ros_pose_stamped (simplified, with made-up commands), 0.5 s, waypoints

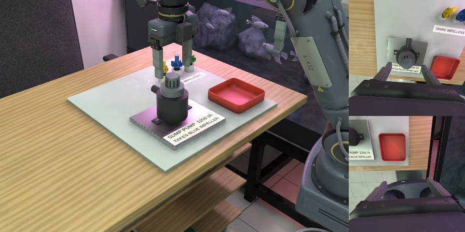R 309 21 203, 0 0 -100, 0 -100 0, 110. L 477 267 157, -1 0 -100, -4 -100 0, 81. Camera -74 874 549, 56 -62 -54, -74 -67 0
right_pose: {position: {x: 0.3086, y: 0.0214, z: 0.2034}, orientation: {x: 1.000, y: 0.000, z: -0.001, w: 0.001}}
right_gripper: {position: 0.1100}
left_pose: {position: {x: 0.4774, y: 0.2669, z: 0.1572}, orientation: {x: 1.000, y: -0.021, z: -0.003, w: 0.001}}
left_gripper: {position: 0.0810}

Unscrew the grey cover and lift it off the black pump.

right_pose: {position: {x: 0.3085, y: 0.0215, z: 0.2034}, orientation: {x: 1.000, y: 0.000, z: 0.000, w: 0.000}}
left_pose: {position: {x: 0.4775, y: 0.2668, z: 0.1049}, orientation: {x: 1.000, y: -0.024, z: -0.001, w: 0.000}}
left_gripper: {position: 0.0410}
